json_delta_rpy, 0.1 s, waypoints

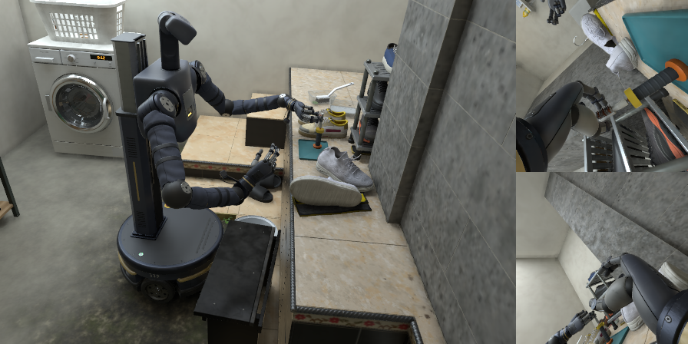R 464 -108 845, 16 91 37, 73 -37 58, 56, tips 15 11 125, 23 82 125, 6 82 125, -10 40 66, -21 39 60. L 670 299 836, 99 -11 1, 11 99 0, 30, tips 15 -24 124, 24 -69 125, 6 -69 126, -10 -41 65, -21 -39 59. Base. Camera 566 -1436 1564, -8 85 -53, 99 14 6

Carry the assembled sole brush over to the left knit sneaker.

{"right": {"position": {"x": 0.0, "y": 0.0, "z": -0.2}, "rotation": {"roll": 0.1, "pitch": 0.2, "yaw": 0.1}, "grip": 0.59, "thumb": {"thumb_x": 0.0, "thumb_y": -0.7, "thumb_z": -0.2}, "index": {"index_x": 0.0, "index_y": 0.1, "index_z": 0.0}, "middle": {"middle_x": -0.9, "middle_y": -0.1, "middle_z": 0.0}, "ring": {"ring_x": 0.0, "ring_y": 0.0, "ring_z": -0.1}, "little": {"little_x": 0.3, "little_y": -0.1, "little_z": 0.1}}, "left": {"position": {"x": 0.6, "y": -0.6, "z": -0.3}, "rotation": {"roll": -0.2, "pitch": 0.5, "yaw": 1.0}, "thumb": {"thumb_x": -0.4, "thumb_y": 0.2, "thumb_z": 0.0}, "index": {"index_x": 0.0, "index_y": -0.4, "index_z": -0.4}, "middle": {"middle_x": -0.5, "middle_y": 0.4, "middle_z": -0.2}, "ring": {"ring_x": 0.0, "ring_y": 1.0, "ring_z": 1.0}, "little": {"little_x": 0.4, "little_y": 0.0, "little_z": -1.2}}, "base": {"forward": 0.2, "left": 0.0, "turn_left": 0.0}}
